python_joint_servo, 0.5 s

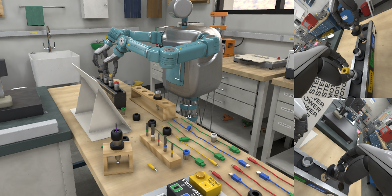R joints 99 52 -84 109 60 -81 65, 554 -238 200, 0 0 -100, 99 -11 0, 22, tips 16 28 124, 24 66 126, 6 66 125. L joints 88 9 -73 81 63 -70 25, 554 -67 174, 0 1 -100, -71 70 0, 16, tips 14 -32 124, 24 -63 125, 6 -64 125. Torso joints 301. Base. Camera 1049 1247 521, -46 -82 -34, -87 49 0
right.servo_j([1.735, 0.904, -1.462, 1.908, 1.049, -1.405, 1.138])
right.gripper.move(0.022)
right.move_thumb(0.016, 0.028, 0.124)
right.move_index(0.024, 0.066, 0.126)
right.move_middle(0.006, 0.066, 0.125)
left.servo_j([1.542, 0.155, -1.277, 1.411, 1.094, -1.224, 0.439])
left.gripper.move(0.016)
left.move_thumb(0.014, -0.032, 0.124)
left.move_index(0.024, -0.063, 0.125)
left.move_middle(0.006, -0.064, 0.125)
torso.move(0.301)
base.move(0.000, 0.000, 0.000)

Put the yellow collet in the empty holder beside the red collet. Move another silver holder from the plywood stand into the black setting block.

right.servo_j([1.647, 0.910, -1.532, 1.918, 0.937, -1.311, 1.202])
right.gripper.move(0.007)
right.move_thumb(0.017, 0.053, 0.115)
right.move_index(0.022, 0.052, 0.121)
right.move_middle(0.005, 0.055, 0.121)
left.servo_j([1.517, 0.167, -1.320, 1.419, 1.074, -1.173, 0.456])
left.gripper.move(0.001)
left.move_thumb(0.016, -0.054, 0.116)
left.move_index(0.021, -0.051, 0.121)
left.move_middle(0.005, -0.052, 0.121)
